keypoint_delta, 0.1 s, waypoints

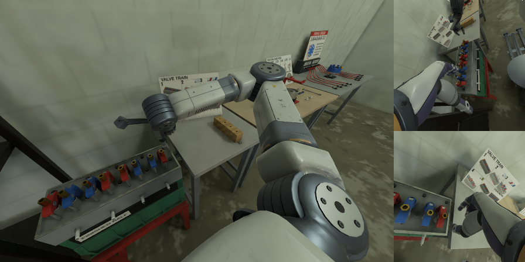R -130 369 373, 0 100 0, -24 0 97, 26, tips 14 19 124, 15 76 125, 6 44 69, -10 41 63, -22 40 57. L -449 230 9, 0 100 1, -50 1 -87, 96, tips 15 12 123, 21 -106 124, 4 -106 125, -13 -107 122, -28 -104 102. Base. Head -40 40. Camera 549, 0 64 76, 100 0 0

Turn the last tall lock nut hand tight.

R585466504517500502482500500t501495500i500504500m500499505r500500502l500500502 L502499501500500500500500500 B500500500 E501500
